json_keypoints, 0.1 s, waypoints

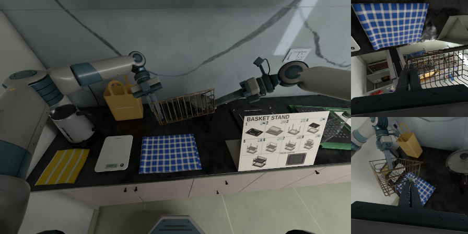R 559 -169 1176, 16 78 -60, 55 -58 -61, 3. L 532 72 1119, -62 -38 -69, 28 -92 26, 5. Base. Head 0 46. Camera 139 0 1530, 69 0 -72, 0 -100 0
{"right": {"points": [540.0, -262.9, 1247.8, 552.9, -162.4, 1182.5, 565.5, -175.8, 1168.5]}, "left": {"points": [606.4, 117.8, 1201.2, 535.8, 60.4, 1121.8, 528.8, 83.9, 1115.2]}, "base": [0.0, 0.0, 0.000], "head": [-0.001, 0.801]}

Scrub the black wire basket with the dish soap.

{"right": {"points": [530.2, -259.6, 1234.4, 546.0, -160.1, 1168.5, 556.7, -171.8, 1156.4]}, "left": {"points": [605.0, 115.4, 1202.8, 533.7, 60.9, 1122.4, 528.3, 79.5, 1117.1]}, "base": [-0.2, 0.6, 0.001], "head": [-0.003, 0.801]}
